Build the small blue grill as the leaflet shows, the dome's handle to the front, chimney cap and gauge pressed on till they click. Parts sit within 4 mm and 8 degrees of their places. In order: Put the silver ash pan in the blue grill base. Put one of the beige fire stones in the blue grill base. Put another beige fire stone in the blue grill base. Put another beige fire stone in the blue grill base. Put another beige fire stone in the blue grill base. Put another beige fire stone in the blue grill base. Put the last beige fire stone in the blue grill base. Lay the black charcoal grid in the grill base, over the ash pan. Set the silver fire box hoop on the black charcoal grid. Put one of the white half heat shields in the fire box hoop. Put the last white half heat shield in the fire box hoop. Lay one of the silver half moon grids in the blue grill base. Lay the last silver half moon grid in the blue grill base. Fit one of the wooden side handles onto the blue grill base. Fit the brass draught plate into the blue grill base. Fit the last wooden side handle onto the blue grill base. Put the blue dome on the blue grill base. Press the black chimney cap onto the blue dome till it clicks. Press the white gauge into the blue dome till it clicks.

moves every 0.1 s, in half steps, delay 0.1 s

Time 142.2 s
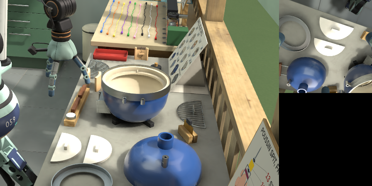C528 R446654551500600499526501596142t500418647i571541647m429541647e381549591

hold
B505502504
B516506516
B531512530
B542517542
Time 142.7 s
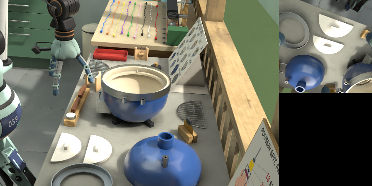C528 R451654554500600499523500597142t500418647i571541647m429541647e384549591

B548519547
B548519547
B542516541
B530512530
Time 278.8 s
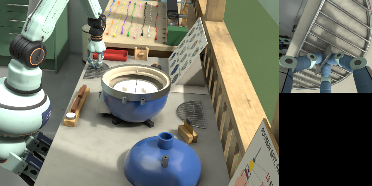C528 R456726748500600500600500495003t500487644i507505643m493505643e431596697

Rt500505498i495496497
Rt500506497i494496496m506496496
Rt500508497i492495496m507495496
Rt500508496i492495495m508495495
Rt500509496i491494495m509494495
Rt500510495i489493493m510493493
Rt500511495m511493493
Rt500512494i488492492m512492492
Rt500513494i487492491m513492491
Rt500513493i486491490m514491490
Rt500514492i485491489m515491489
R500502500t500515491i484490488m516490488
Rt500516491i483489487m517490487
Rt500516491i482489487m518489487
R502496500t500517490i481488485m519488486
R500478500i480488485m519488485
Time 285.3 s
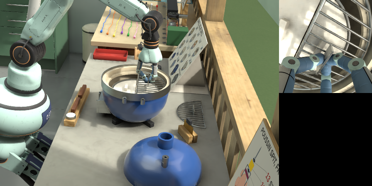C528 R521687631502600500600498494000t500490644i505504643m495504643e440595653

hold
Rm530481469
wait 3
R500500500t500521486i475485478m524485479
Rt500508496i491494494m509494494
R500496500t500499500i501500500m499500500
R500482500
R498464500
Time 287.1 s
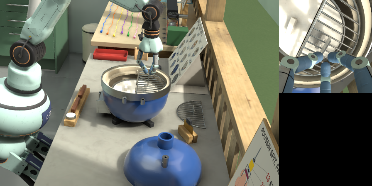C528 R521676631502600499600498494010t500486646i511507646m489507645e438594654

Ri501500501 B508488499
B513480499
B517474499
B519470499
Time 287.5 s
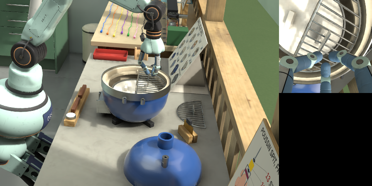C528 R524676626502600499600498494013t500485646i513508647m488507646e441593649

B520469498
B520470498
Rm499500501 B518473498
B514478499
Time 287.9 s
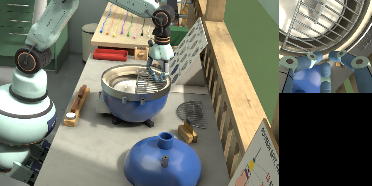C528 R532676612502600500600498493013t500485646i513507647m488507646e449594635

B509485499
B504494500
hold
hold
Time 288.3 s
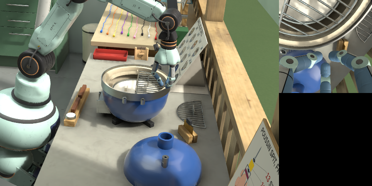C528 R536676604502600500600498493013t500485646i513507647m487508647e453594628

hold
hold
hold
R500500500
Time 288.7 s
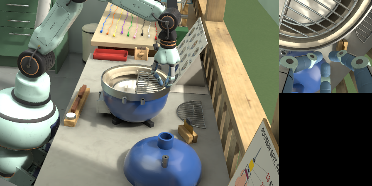C528 R536676605502600499600498493013t500485646i513507647m487508647e453594628

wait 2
R512482512t500496501i503502500m497502500
R528464529
R550460548t500496500i503502500
R565468561500498502500
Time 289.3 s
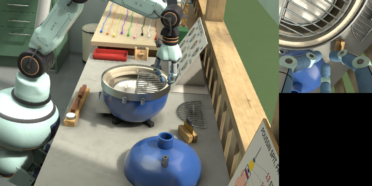C528 R539672607502600499600498493018t500483647i515508647m485509647e454594629

R570500568
R572532570
R568558567
R565570561
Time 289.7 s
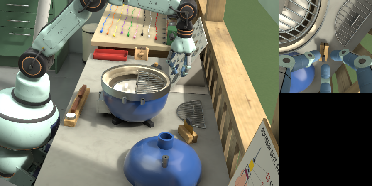C528 R553671621500600499600500494021t500481646i516509647m484509647e466603632

R559576556502498500500
R557582554
R550588548
R540594539
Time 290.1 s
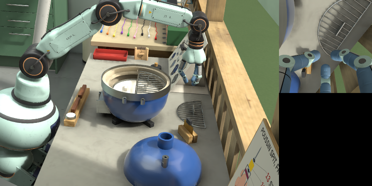C528 R567688634500600500600500495021t500481646i516510647m484509647e480618636

R532598529
R524598522
R517580513
R510558510
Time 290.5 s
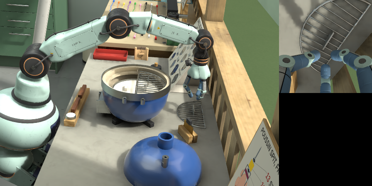C528 R574709641500600500600500495021t500481646i516510647m484509647e488631639

R505528505
R500508502500500500500
hold
R500500500
R500504500t500501500i499499499m501499499
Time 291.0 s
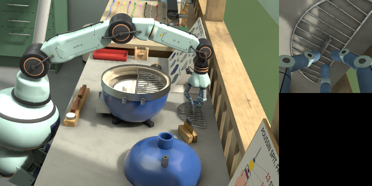C528 R575717643500600500600500495021t500481646i516510647m484509647e490635640

R499518504t500506498i492495496m509495496
R495534507t500502500i498499500m502499500
R497540507500502500500t500507497i490494495m510494495
R498536502t500498501i502501501m498501501
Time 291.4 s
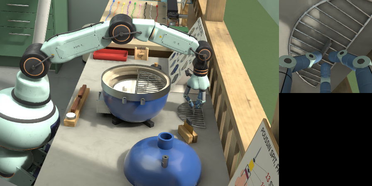C528 R575721643500600500600500495012t500485645i512507645m489507645e490635640

R500522500t500499501i503502501m497502501
Rt500497502i506503503m494503503
R500500500i503502502
hold
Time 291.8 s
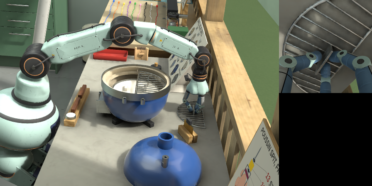C528 R575726644500600500600500494015t500484646i513508646m487508646e491637641

Rt500505500i496498500m504498500
hold
Rt500505500i496497500m505497500
Rt500505500i496498500m505497500
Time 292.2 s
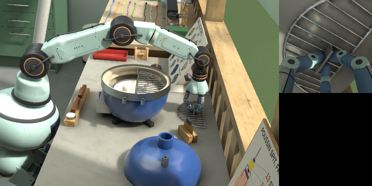C528 R575726644500600500600500494010t500487647i512507646m489507647e491637641

Rt500500499i496498500m504497500
Ri495497500m505497500
Rt500502499i499499499m504497499
Rt500516493i486491490m516490489
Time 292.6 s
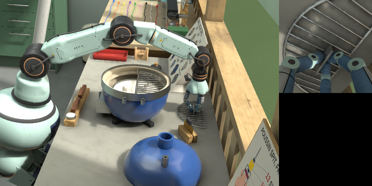C528 R575726644500600500600500494005t500487647i508505647m492505648e491637641

Rt500528484i473484476m528483474
Rt500534475i465479464m535478461
Ri466479464
Ri466479464m533478463
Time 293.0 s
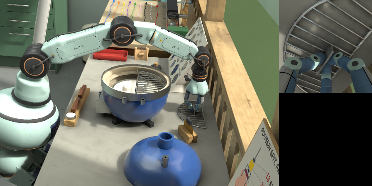C528 R575726644500600500600500494000t500491646i505505645m496505646e491637641

Rt500531477m534478463
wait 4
R498496500
hold
hold
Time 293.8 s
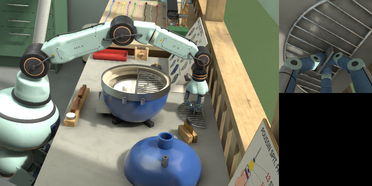C528 R575725644500600500600500494000t500491646i505505645m496505646e491637641

hold
R500476500
R500448500
R500418500
R498398500
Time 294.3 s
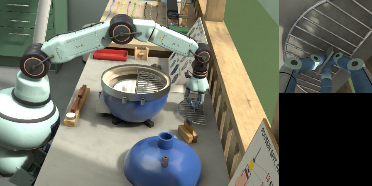C528 R575720644500600500600500494000t500491646i505505645m496505646e490635641

R498390500
R498390500
R496386499
R487390498
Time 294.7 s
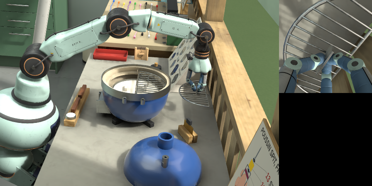C528 R575697644500600500600500494000t500491646i505505645m496505646e487629641

R464404495
R437420490
R410442485500498502500
R395464483
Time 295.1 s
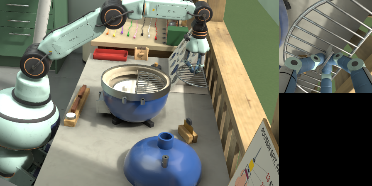C528 R567676643500600500600500494000t500491646i505505645m496505646e480617640

R391480484
R391482484498500502500
R391482482
R391482482
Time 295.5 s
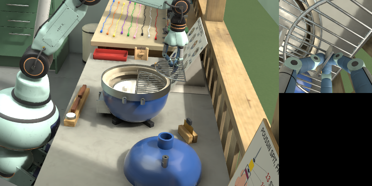C528 R544670639500600500600500495000t500491646i505505645m496505646e457596638

R391480482
R391482482
R391490484499500504500
R395502483
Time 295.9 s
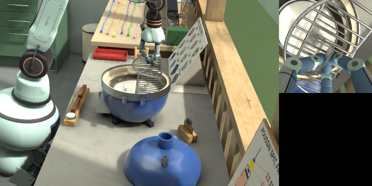C528 R519667635500600500600500495000t500491646i505505645m496505646e434584637

R408528485
R422554488
R452558493
R479546496
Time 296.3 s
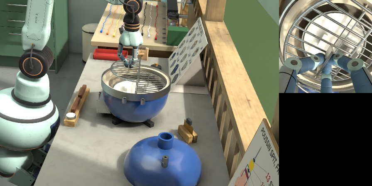C528 R499673632499600499600501495000t500491646i505505645m496505646e417581637

R494526499
hold
hold
hold
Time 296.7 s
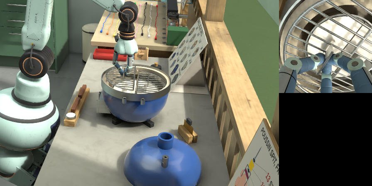C528 R496679632498600499600502495000t500491646i505505645m496505646e417581637

hold
R502502500500504500500
R502506500502506500500
R502508500502504500500
R500508500
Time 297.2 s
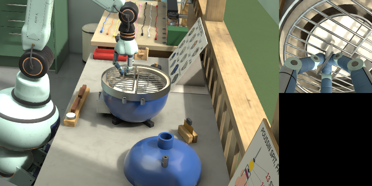C528 R496680632498600500600502493000t500491646i505505645m496505646e418581637

R500510500
R500510500
R500510500
R500510500
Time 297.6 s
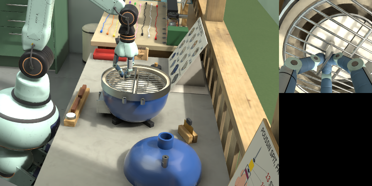C528 R496682632498600500600502492000t500491646i505505645m496505646e419581637

R500510500
R500510500
R500510498
R500510498
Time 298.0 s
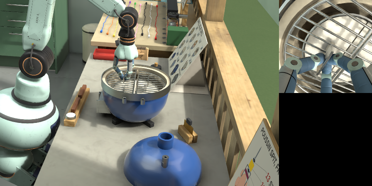C528 R496685632498600500600502492000t500491646i505505645m496505646e420581637

R500506500
hold
hold
hold
hold
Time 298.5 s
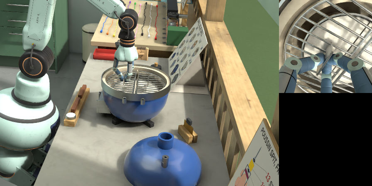C528 R496686632499600500600501492000t500491646i505505645m496505646e421581637

R500500500
R500502500
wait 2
R500498500
hold
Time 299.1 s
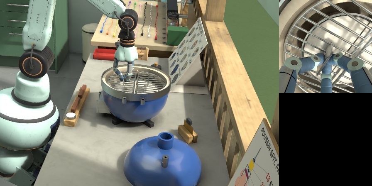C528 R496687632499600500600501492000t500491646i505505645m496505646e421581637

hold
hold
R500500500t500520488i477486481m523485480
Rt500504498i495497497m505497497
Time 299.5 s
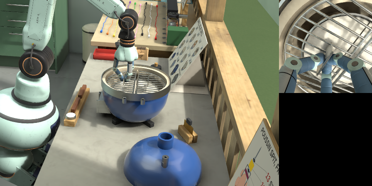C528 R496686632499600500600501492000t500491646i505505645m496505646e421581637

R500500500t500498500i502501500m498501500
Rt500496500i504502500m496502500
Ri504501500m496501500
hold
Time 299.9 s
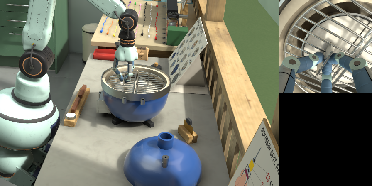C528 R496686632498600500600502492005t500488646i508507645m493507646e421581637

Rm498500500
hold
R500494500
R498478500i499500500m501500500
R498462500
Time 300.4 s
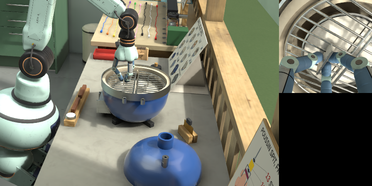C528 R496686632498600500600502492009t500487646i510507645m491507646e421581637

R498448500
R500452500m498500500
R502474500t500499500i502500500m497500500
Ri503500500m496500500
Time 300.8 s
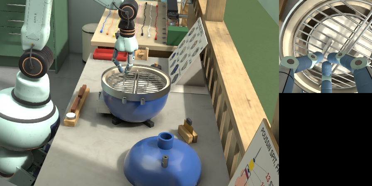C528 R496676632499600500600501492008t500487646i509507645m491507646e416580637

R500502500i503500501
hold
Rt500499500 B499499500
B496495500
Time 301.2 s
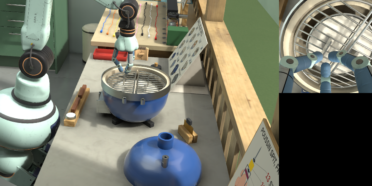C528 R496676632498600500600502492012t500486646i513507646m488507646e416580637

B490489500
B484482499
B479476499
B475471499
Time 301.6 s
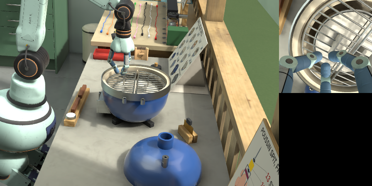C528 R491676627498600500600502492013t500485646i513507646m488507646e412580633

B472469499
B470467499
B470466499
B471467499
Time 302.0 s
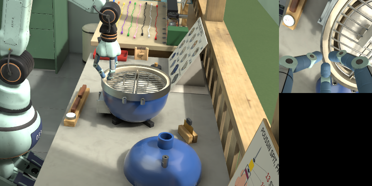C528 R477676613498600500600502492013t500485646i513507646m488507646e399580620

B473469499
B476473499
B480478499
B485483500
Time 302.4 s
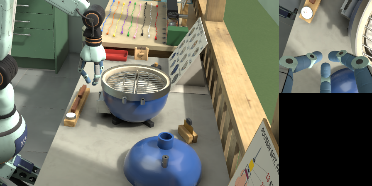C528 R465676600499600500600501491013t500485646i513507646m488507646e387580607

B491489500
R502500502
hold
hold
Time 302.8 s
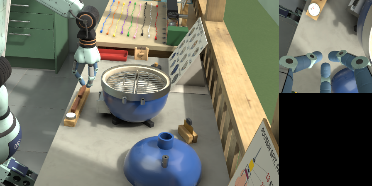C528 R462676596499600500600501491013t500485646i513507646m488507646e382580602

hold
hold
hold
hold
R492488520t500487500i511507500m489506500
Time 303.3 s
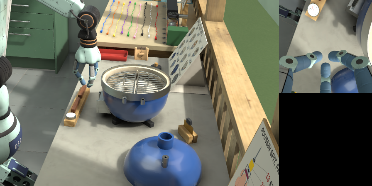C528 R462676597498600500600502491013t500485646i513507646m488507646e382580603

R481478540t500483500i515509500m485509500
R470474565
R463478582t500493500
R461504585
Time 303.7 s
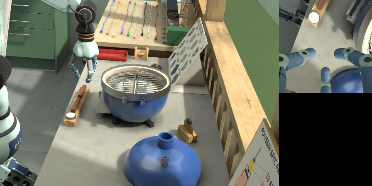C528 R458672605499600500600501491041t500470646i524514646m476514646e377580602

R463536582502500500500
R470570567
R481590548502502500500
R485602538
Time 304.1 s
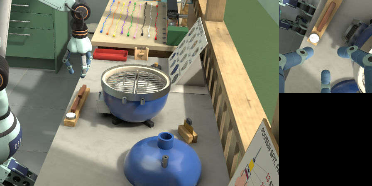C528 R451679622499600499600501492047t500468646i528516646m473516646e375580598

R486602533
R486600531
R487590527
R490574522
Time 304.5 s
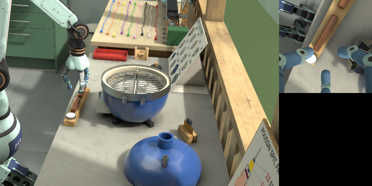C528 R448700630499600499600501491047t500468646i528516646m473516646e388581602

R493552516
R496528509
hold
R500500500500500498500
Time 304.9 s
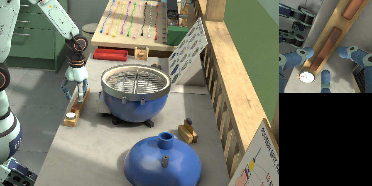C528 R446713634499600500600501491047t500468646i528516646m473516646e397583606

hold
hold
hold
hold
R487508505t500503499i496498499m503498499
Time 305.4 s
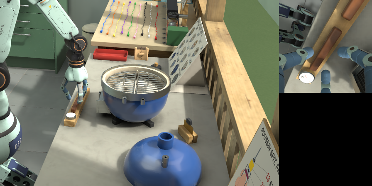C528 R446713634500600500600500491047t500468646i528516646m473516646e396583606

R478518510t500514496i482490493m517490494
R483528507t500505499i494496498m506496498
R494532503t500516494i481488491m519488491
R498522500t500495503i507504504m493504504
